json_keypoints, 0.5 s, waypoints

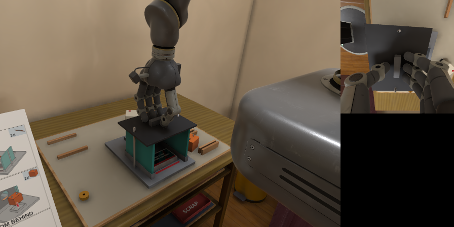R 520 -4 177, 3 1 -100, 100 7 3, 30, tips 0 -29 176, 30 24 178, 0 24 178, -30 24 178. Base. Camera 19 363 504, 69 -57 -45, -61 -79 7
{"arm": {"points": [516.6, -5.2, 296.6, 495.3, -6.1, 175.9, 545.1, -2.6, 177.4], "thumb": [0.0, -29.4, 175.6], "index": [30.3, 23.8, 178.1], "middle": [0.0, 23.9, 177.9], "ring": [-30.3, 23.7, 178.1]}, "base": [0.0, 0.0, 0.000]}

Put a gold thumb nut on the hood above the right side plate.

{"arm": {"points": [516.5, -5.0, 318.5, 496.7, -5.7, 197.8, 544.1, -2.3, 199.3], "thumb": [0.0, -26.8, 176.5], "index": [30.3, 23.6, 178.1], "middle": [0.0, 23.7, 177.8], "ring": [-30.3, 23.4, 178.1]}, "base": [-0.2, 0.0, 0.000]}
